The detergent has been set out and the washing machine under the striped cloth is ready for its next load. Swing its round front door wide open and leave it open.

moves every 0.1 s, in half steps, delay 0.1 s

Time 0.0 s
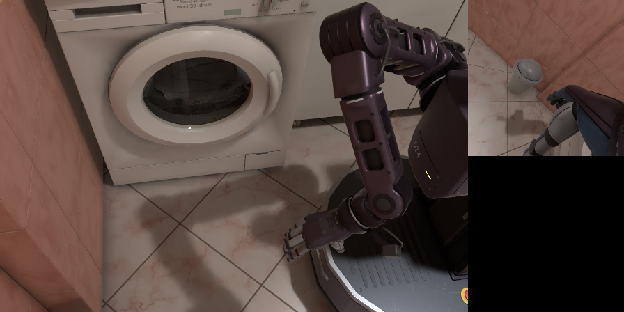C556 R545709334500600500401500484081t513490603i518589604m503590605r489590602l476588586e551625390

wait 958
Rt512507502i500505498m500502500
Rt538530498i502515492m500512498r500506498l499501499
Rt550556484i503522487m500525491r498513494l497503498
Rt535573467i504524481m500531485r497525485l494509493
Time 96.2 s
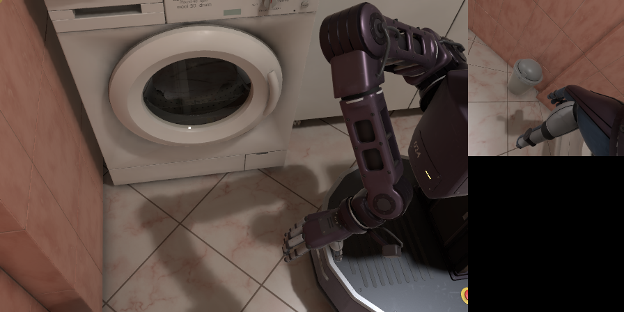C556 R545709334500600500401500484079t539506605i519598600m503597604r489593601l476588586e551625390

Rt501569461i503517486m500525484r497520487l492514488
Rt482546473i502509491r497517487l493513487
Rt484521488m501506494r499508493
Rt492507497i500496503m501500500
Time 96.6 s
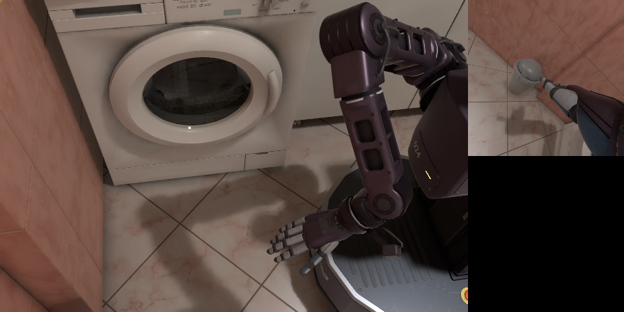C556 R545709334500600500401500484027t554583565i522617586m503627588r486619585l468599576e551625390

Rt499500501i499479510m500486510r500493505l499501498
Rt501497502i498462506m500463514r502474513l501488506
Rt504496502i498459497m500454507r503456509l504471508
Rt504496502i499476493m500463498r502461500l505462501
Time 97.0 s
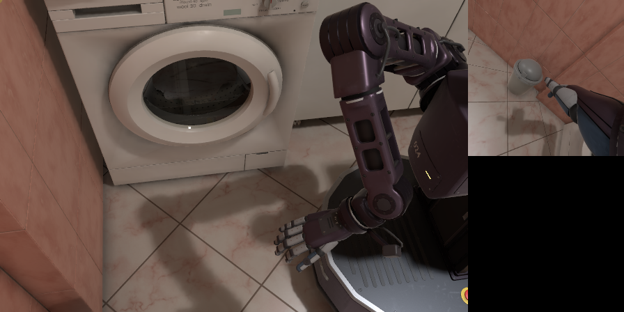C556 R545709334500600500401500484000t550584565i520585596m504601600r487603594l468593581e551625390

Rm500481495r501472493l504472494
Ri500496497m500492497l502486494
Rm500495497l501495497
hold
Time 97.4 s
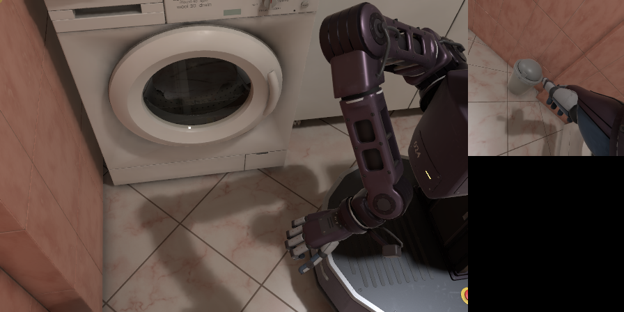C556 R545709334500600500401500484000t554581567i520568589m504573595r488566589l473559577e551625390

hold
hold
hold
R500496500
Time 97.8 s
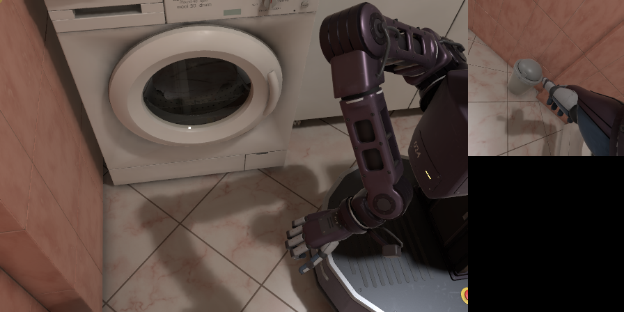C556 R545709334500600500401500484000t554581567i520567588m504570593r489566589l474557577e551625390

R500484500e500486500
R500470500e500470500
R502458499e500458500
R502450499e501452502
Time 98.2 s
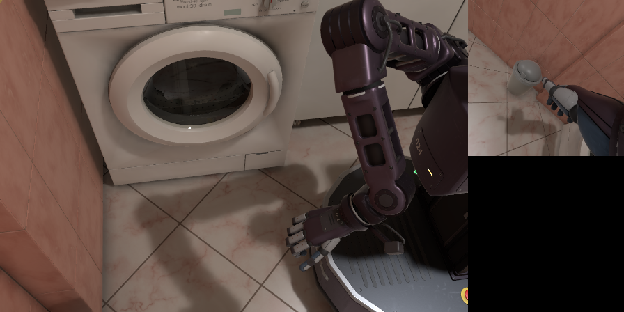C556 R545705334500600500401500484000t554581567i520567588m504570593r489566589l474557577e551622391

R502444499e502450504
R500448500e501452502
R500454500e500456500
R500456500e500456500
